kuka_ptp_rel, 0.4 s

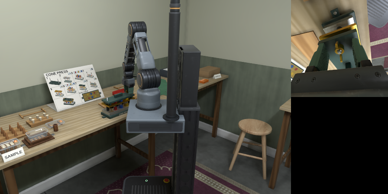R joints 68 28 121 0 31 78, 207 -356 138, 0 0 -100, -57 82 -1, 52. Torso joints 547. Base. Camera 59 1339 733, 1 -93 -35, -100 -1 -1

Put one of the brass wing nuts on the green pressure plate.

PTP_REL {A1 2.15, A2 -1.34, A3 1.04, A4 0.06, A5 0.29, A6 -3.20}
GRIP(51.9)
